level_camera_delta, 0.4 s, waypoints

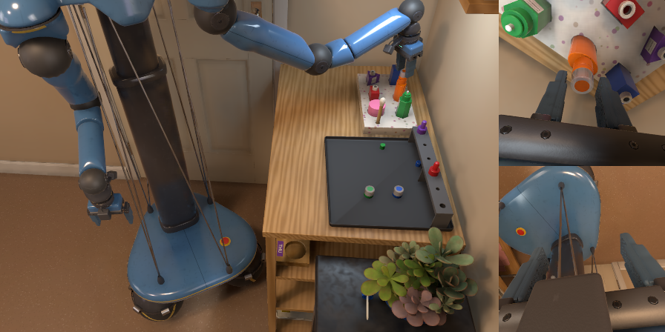R -490 1094 822, -4 99 13, -100 -3 -6, 94. L 497 847 1242, 15 99 6, -39 0 92, 38. Base. Camera 1821, -3 72 69, 100 5 0

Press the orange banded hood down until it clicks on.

R500500500 L500488500493500517500 B500500500
